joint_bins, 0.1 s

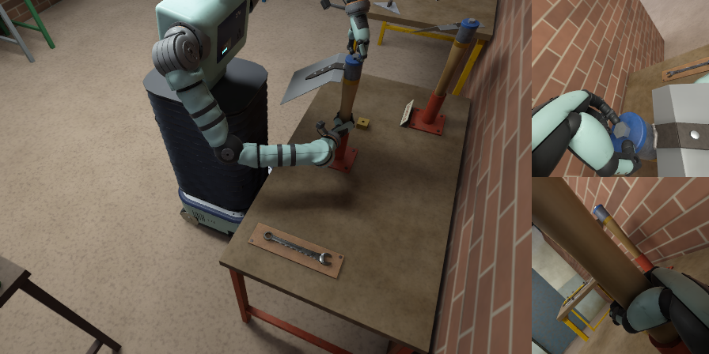R joints 36 15 -24 72 132 -64 16, 496 35 845, -47 88 0, 88 47 0, 0, tips 13 40 101, 16 46 102, 4 35 102. L joints 105 50 -68 101 109 -77 52, 514 2 1077, 0 1 -100, -68 74 1, 15, tips 15 -21 91, 14 -59 91, 5 -37 59. Torso joints 205. Base. Camera 674 -906 1657, -28 56 -78, 91 42 -3

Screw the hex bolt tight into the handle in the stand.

128 128 128 128 128 128 128 0 128 128 128 128 128 128 128 128 128 143 124 113 131 123 114 183 45 128 128 128 128 129 128 128 128 128 128 128 128 128
